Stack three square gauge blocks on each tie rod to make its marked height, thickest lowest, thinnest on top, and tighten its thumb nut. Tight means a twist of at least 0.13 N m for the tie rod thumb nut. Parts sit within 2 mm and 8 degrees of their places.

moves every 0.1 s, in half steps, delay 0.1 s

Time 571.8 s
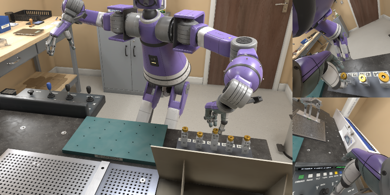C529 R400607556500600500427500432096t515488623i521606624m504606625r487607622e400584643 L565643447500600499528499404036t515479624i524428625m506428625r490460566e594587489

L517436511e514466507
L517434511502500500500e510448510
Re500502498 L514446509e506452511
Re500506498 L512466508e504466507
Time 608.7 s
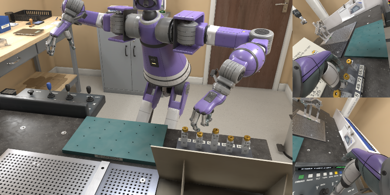C529 R400607556500600500427500432096t515488623i521606624m504606625r487607622e399585642 L552641450500600500584500554035t515478624i524428625m506428625r490460566e620588519

L517430511e509504514
L514444509e504502507
L510460506
L507474505
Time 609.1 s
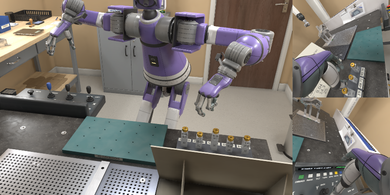C529 R400608556500600500427500432096t515488623i521606624m504606625r487607622e399585642 L556628452500600500584500554036t515478624i524428625m506428625r490460566e621589522

L505488503
L504500501
hold
hold
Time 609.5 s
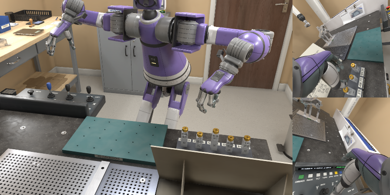C529 R400607556500600500427500432096t515488623i521606624m504606625r487607622e399585642 L556627453500600500584500554036t515478624i524428625m506428625r490460566e621589522

hold
hold
hold
hold
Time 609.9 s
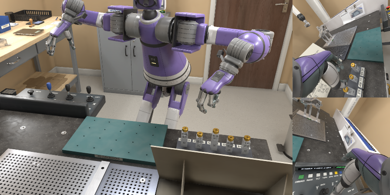C529 R400607556500600500427500432096t515488623i521606624m504606625r487607622e399585642 L556627453500600500584500554036t515478624i524428625m506428625r490460566e621589522

hold
hold
hold
hold
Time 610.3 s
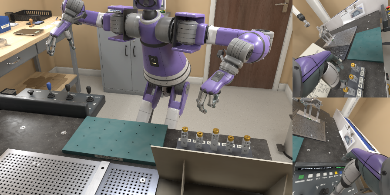C529 R400607556500600500427500432096t515488623i521606624m504606625r487607622e399585642 L556627453500600500584500554036t515478624i524428625m506428625r490460566e621589522

done
